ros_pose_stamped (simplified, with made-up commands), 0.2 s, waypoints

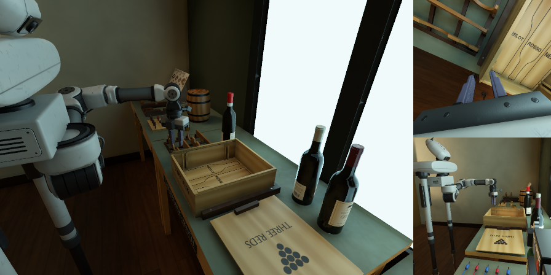R 567 298 153, 2 -1 -100, 67 -74 2, 34. Base. Camera 377 -508 576, 34 83 -44, 92 -38 1
pose: {position: {x: 0.5667, y: 0.2983, z: 0.1530}, orientation: {x: 0.933, y: 0.360, z: 0.006, w: 0.009}}
gripper: {position: 0.0335}
base: {forward: 0.0000, left: 0.0000, turn_left: 0.000}

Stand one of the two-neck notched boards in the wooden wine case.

pose: {position: {x: 0.5878, y: 0.3686, z: 0.1133}, orientation: {x: 0.802, y: 0.597, z: 0.004, w: 0.004}}
